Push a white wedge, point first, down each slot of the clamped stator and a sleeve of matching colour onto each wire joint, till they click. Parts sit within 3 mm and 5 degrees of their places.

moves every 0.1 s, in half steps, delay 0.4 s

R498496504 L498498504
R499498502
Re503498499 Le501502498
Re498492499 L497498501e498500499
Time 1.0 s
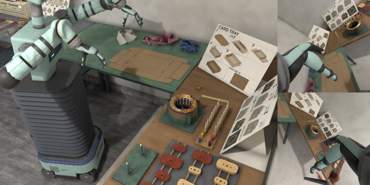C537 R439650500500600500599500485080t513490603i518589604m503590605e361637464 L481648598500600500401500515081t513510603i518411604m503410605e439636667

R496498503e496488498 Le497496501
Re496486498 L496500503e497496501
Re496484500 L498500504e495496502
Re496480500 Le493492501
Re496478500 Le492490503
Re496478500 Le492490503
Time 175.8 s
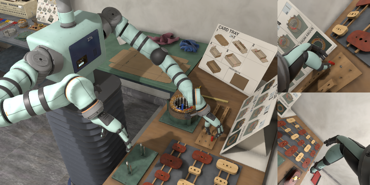C537 R473650386500600500586500448080t513490603i518589604m503590605e380616385 L570728460505600497415506552021t512477605i520444606m505444605e514665538

L498506504t500495500i500506500m500505500
Lt500495500i500507500m500505500
Lt500500499i500502500m500505500
Li499501499m500505500
Lt501494498i498505498m500501499
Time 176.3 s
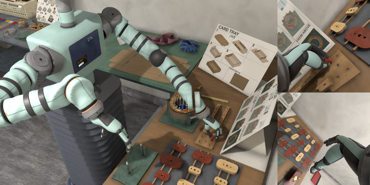C537 R473650386500600500586500448080t513490603i518589604m503590605e380616385 L570733461505600497415506552008t513471605i520451606m505450605e513666536

L499494502t501491498i499505498m500501498
L498484504
L497470505t501492498i500501499m500501499
L494454512
L487442525t503493498i500499500
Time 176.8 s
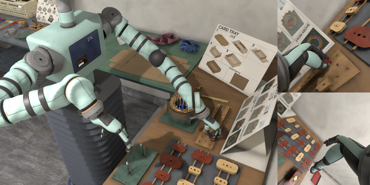C537 R473650386500600500586500448080t513490603i518589604m503590605e380616385 L570733461505600497415506552003t512471605i520456606m505455606e513666535

L477436545
L467434560e519498586
L462438570t503493498m500503499
L460444574
L459450576
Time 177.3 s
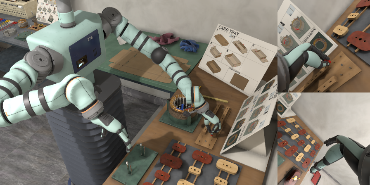C537 R473650386500600500586500448080t513490603i518589604m503590605e380616385 L569724463506600497415506552001t511469605i520458605m505454605e516666543

L459454576
L460462569
L467472560
L475484544
L483496529
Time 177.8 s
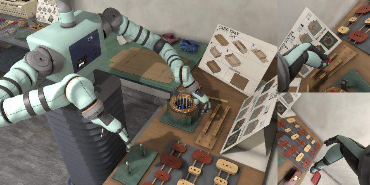C537 R473650386500600500586500448080t513490603i518589604m503590605e380617385 L559708481506600496415507552001t512469605i520458605m506454605e518666568

hold
L497500505
L499498502
hold
hold
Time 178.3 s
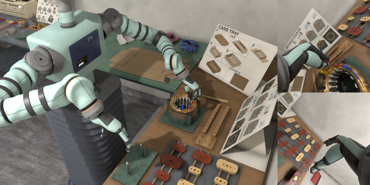C537 R473650386500600500586500448080t513490603i518589604m503590605e380617385 L551702495506600496415507552001t512469605i520458605m506453605e516664583

L497500501504500497500
L496504500507500495500e504500488
L496506500505500496500
L497508501
L497510501
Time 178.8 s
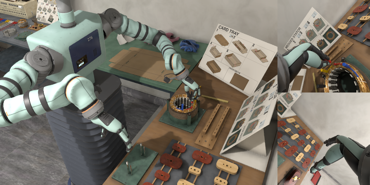C537 R473650386500600500586500448080t513490603i518589604m503590605e380617385 L551702496506600497415506552001t512469605i520458606m506453605e516664583

L496510503
L498508504
L499508502
L499508502
L499508502
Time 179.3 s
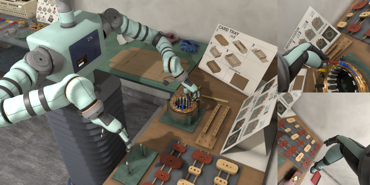C537 R473650386500600500586500448080t513490603i518589604m503590605e380617385 L550705495508600500415507553001t512469605i520458606m506453605e516665582

L499508502
L497508501
L497504501
hold
hold
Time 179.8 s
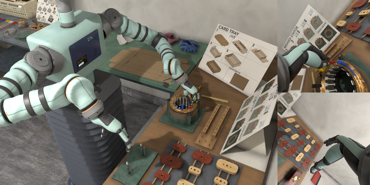C537 R473650386500600500586500448080t513490603i518589604m503590605e380617385 L550708495508600500415507553001t512469605i520457606m506453605e515666582

Lt501497499m500501499
Lt500501500m500501500
Li500499500m500499500
Lt500502500i500498501m500498500
L498498504t500502500i500497501m500497500
Lt500503500i500495501m500497500
Lt501508500i499487499m500492500
Lt501512500i501479497m500485499
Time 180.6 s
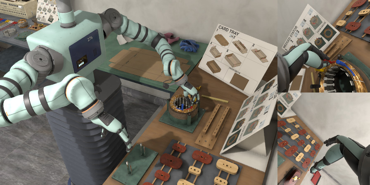C537 R473650386500600500586500448080t513490603i518589604m503590605e380617385 L550709495508600500415507553003t512470605i520458606m506452605e515666582

Lt501509500i499480495m500488500
Li500490498m500495500
Li500500501m500501500
hold
Li500503501
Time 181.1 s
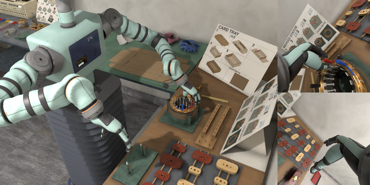C537 R473650386500600500586500448080t513490603i518589604m503590605e380617385 L550709495508600500415507553025t512479605i520442605m506441605e515666582

hold
L499496502
hold
L499496502
hold
L499490502
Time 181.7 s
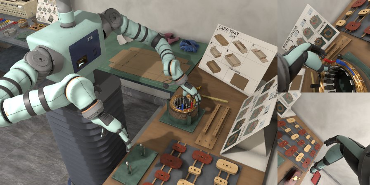C537 R473650386500600500586500448080t513490603i518589604m503590605e380617385 L550709495508600500415507553031t513482605i520439605m506439605e515666582

L499478502
L495464509
L493450523
L489440544
L484440566501500503500
L481446580500500504500e495438576
L481450587501500507500e486432580
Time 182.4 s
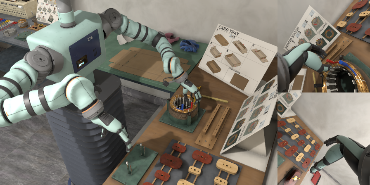C537 R473650386500600500586500448080t513490603i518589604m503590605e380617385 L550705496508600500415507553031t513482605i520439605m506439605e516665583

L482458583500500509500e477434576
L484470575500500509500
L486484558501500507500
L492496538502498505500
L494502521
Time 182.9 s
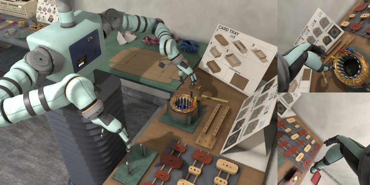C537 R473650386500600500586500448080t513490603i518589604m503590605e380616385 L546690514506600500415505553031t513482605i520439605m506439605e514651601

L497500510
hold
hold
hold
hold
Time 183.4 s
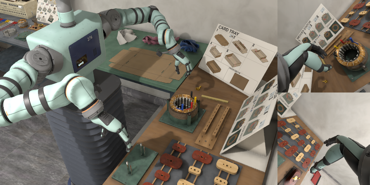C537 R473650386500600500586500448080t513490603i518589604m503590605e380617385 L543686527500600500415500552031t513482605i520439605m506439605e508640613

hold
hold
hold
hold
hold
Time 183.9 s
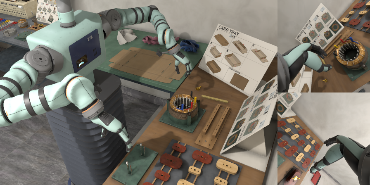C537 R473650386500600500586500448080t513490603i518589604m503590605e380617385 L543687528500600500415500552031t513482605i520439605m506439605e508639613

hold
hold
hold
hold
hold
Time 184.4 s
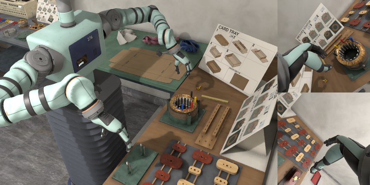C537 R473650386500600500586500448080t513490603i518589604m503590605e380617385 L543687528500600500415500552031t513482605i520439605m506439605e508639613

done
